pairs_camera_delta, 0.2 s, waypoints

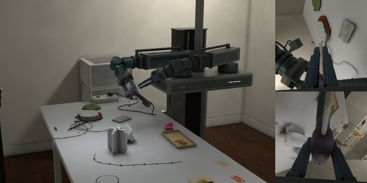R -20 17 1986, 43 73 -53, 65 -66 -39, 37. L 19 -31 2110, -81 44 38, 50 86 7, 6. Camera 1446, -1 -97 -25

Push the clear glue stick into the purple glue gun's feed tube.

R: position x=+1 y=-1 z=+1 rotation rx=-0.1 ry=+0.3 rz=+0.0 grip=-37 | L: position x=-1 y=+1 z=-5 rotation rx=-0.3 ry=-0.1 rz=+0.1 grip=-6
